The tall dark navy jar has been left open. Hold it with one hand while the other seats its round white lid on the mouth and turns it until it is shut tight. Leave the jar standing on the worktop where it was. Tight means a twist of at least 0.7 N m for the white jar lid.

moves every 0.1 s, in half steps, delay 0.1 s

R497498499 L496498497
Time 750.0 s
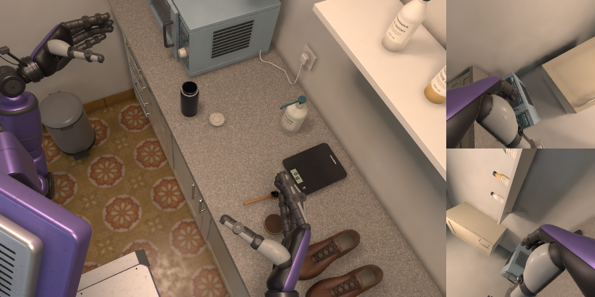C563 R542738333438489578578500562168t526482716i537682718m507683719r478684713l451681680e524839182 L415755483599488506505491401168t526518716i537318718m507317719r478316713l451319680e341869386

hold
R497498499 Li501500500m501500500r500518502l500504502
Li503500500m502500500r501572489l503539511
Li504500500m503500500r503602448l510593492
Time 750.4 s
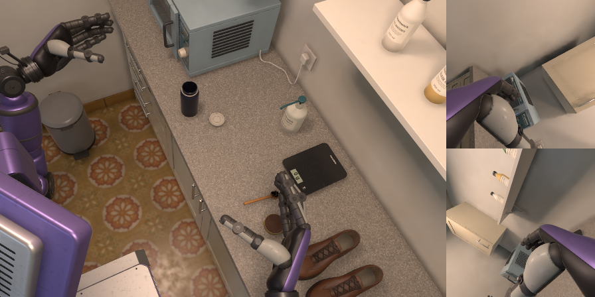C563 R542738333438489578578500562168t526482716i537682718m507683719r478684713l451681680e524839182 L415755483599488506505491401168t526518716i538318718m508317719r478348714l452333686e341869386

Lm503500500r504583408l513604443
Lr503535422l508563421
Lr501505461l502515441
Ll500498480
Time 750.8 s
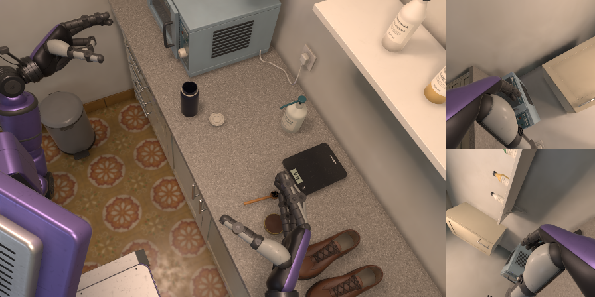C563 R542738333438489578578500562168t526482716i537682718m507683719r478684713l451681680e524839182 L415755483599488506505490401168t526519716i541318718m511317719r482430621l463435620e341869387

Lr501500497l501500496
Ll501500497
Ri501500500m501500500r500482502l500496502 Ll501500497
Ri503500500m502500500r501428488l503461511 Ll501499497
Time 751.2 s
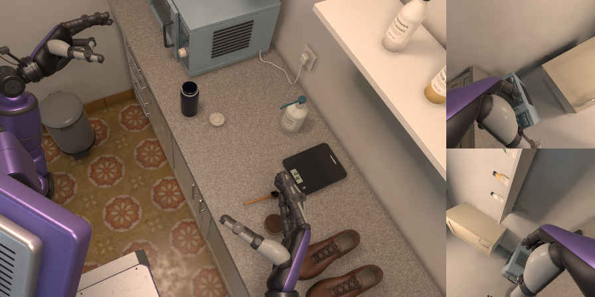C563 R542738333438489578578500562168t526482716i537682718m507683719r478679714l451679681e524839182 L415755483599488506505490401168t526519716i541318718m511317719r483430616l463433607e341869386

Ri504500500m503500500r503398448l510407492 Ll501499498
Rm503500500r504417408l513396443
Rr503465422l508438421 Ll500499498
Rr501495461l502485441
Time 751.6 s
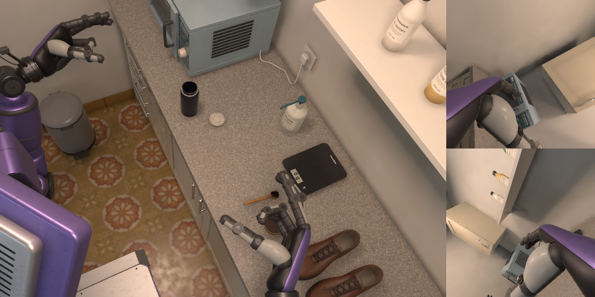C563 R542738333438489578578500562168t526481716i541682718m511683719r482570637l463569647e524839182 L415755483599488506505491401168t526519716i541318718m511317719r483430616l463433606e341869386

Rl500502480
Rt500501500i501498501m500499500r501500497l501502491 Lt500499500i501502501m500501500
R497496506t500509502i501488501m500491500 L504500498501502502500t500491502i501512501m500509500
R495492516499500498500t500514502i500486501m500488500r500500499 L512500496503504505500t500486502i500514501m500512500
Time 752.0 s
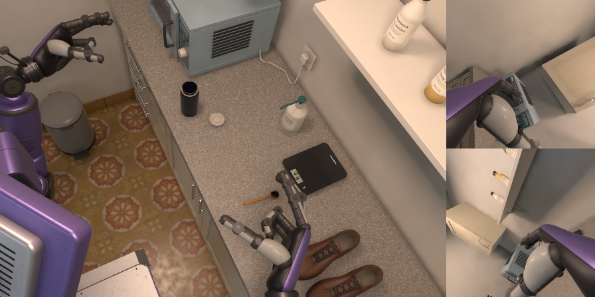C563 R542738333438489578578500562168t526483716i542677720m511680719r483570616l463568605e524839182 L416755483599488505504491400168t526517716i542323720m511320719r483430616l463432604e340869387

R495486537495500496500t500514501i500489500m500488500 L528502492507506510500t500486501i500511500m500512500
R493478558492500493500t500508500i500490499m500488500 L546504489511510517500t500492500i500510499m500512500
R493472576488500490500i500489500m500488500 L564504484514512522500i500511500m500512500
R492468591485502490500i500489500m500488500 L574504481516516526500i500511500m500512500
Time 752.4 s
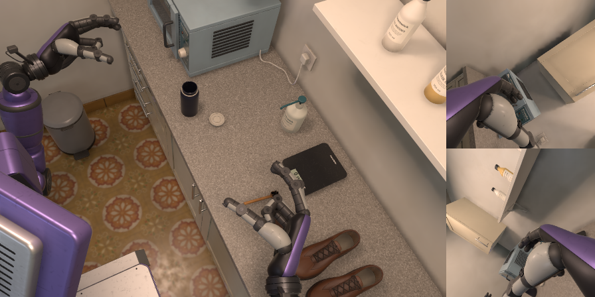C563 R541736343437495577578500563139t526499721i541662719m511665719r483570616l463568605e528834189 L424756481600498499499497400138t526501721i541338719m511335719r483430616l463432604e338868391

R491474593485504490500t500503498i500495500m500488500 L581504477517516527500t500497498i500512500m500512500
R492486591487504489500t500510500i500496500m500495500 L581504477519516526500t500490500i500511500m500512500
R493506585487506489500t500512500i500496500m500495500 L580504476519516526500t500488500i500512500m500512500
R495528580487506489500t500511500i500496500 L583502476520516528500t500489500i500505500m500512500
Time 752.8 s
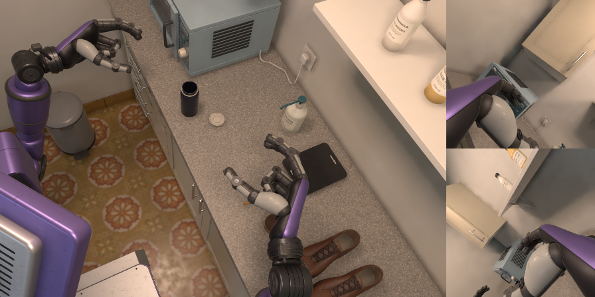C563 R540733364436508576576499564122t526505718i541654719m511653719r483570616l463568605e537820205 L442759475597519487485509402117t526495718i541353719m511351719r483430616l463432604e332860404

R493546576487506489500t500503500i500497500m500496500r500500499l500500499e504476541 L583502476520516528500t500490500i500505500m500505500
R494562574485506490500t500514500i499490500m500491499r500501496l501501496e516466517 L584504475517516527500t500489500i500504500m500504500
R494566569487506489500t500503500i500498500m500498500r500501500l501500500e514470518 L583502474519516526500t500489500
R495568568487506489500t500515500i500495500m500495500r500500498l501500498e514466518 L583502474519514526500t500497500m500504500r500500499
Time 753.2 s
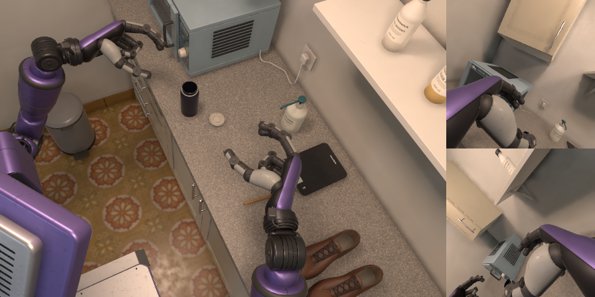C563 R539745381438522575577500564102t527517718i541645720m511645719r483571613l463569602e540812213 L461762470588542477468517407095t526481718i541360720m511360719r483430616l463432604e329846424

R494568569485504490500t500495500i501505500m500505501r500500503l500499502e514462522 L584502475519514526500t500487499i499508499m500508498r500499496l501499496
R494566569485504490500e504470537 L584502475520514525500t500497500i500502500m500501500r499500500l501500500
R494564565487506489500m500505500r500500502e495484546 L578502477518514522500t501486498i500505499m500504499r500500498l500500498e532406578
R494556557490506490500 L566500479516512517500t500504500i501495500m500495501r500500502l500500502
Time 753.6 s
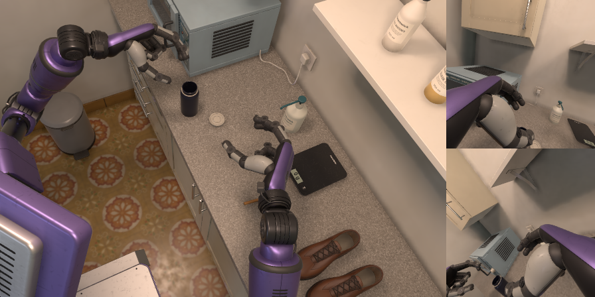C563 R538761397439534572577500564108t526515718i542649720m511649720r483571616l463568604e543805218 L480765464572564474451520415081t527472718i541365719m511365719r483430614l463432603e330824445

R495548550491504491500 L558500481514510513500
R494538540492504493500 L552498483514508509500
R495530530493504495500 L546500484513506507500e531440533
R495526525493504495500 L540500486510506506500e535450527
